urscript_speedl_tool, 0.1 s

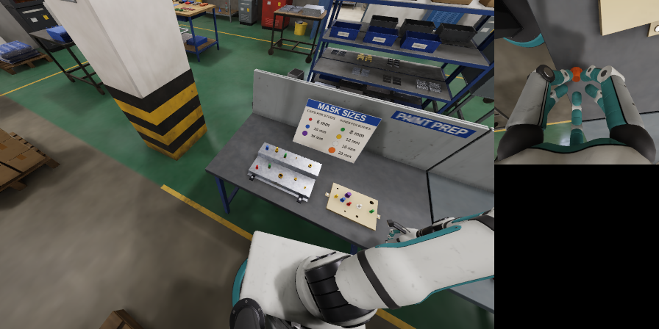R 660 807 139, 0 100 0, 99 0 -11, 31, tips 0 -23 147, 22 -7 146, 14 19 147, -14 19 147, -23 -8 147. Base. Camera 866, 0 81 59, 100 0 0

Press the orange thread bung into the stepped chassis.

speedl(in_tool([0.001, -0.006, 0.004, 0.00, 0.00, 0.00]), a=5)
rq_move(205)
set_thumb([0.000, 0.000, 0.000])
set_index([0.000, 0.000, 0.000])
set_middle([0.000, 0.000, 0.000])
set_ring([0.000, 0.000, 0.000])
set_little([0.000, 0.000, 0.000])
set_base([0.000, 0.000, 0.00])
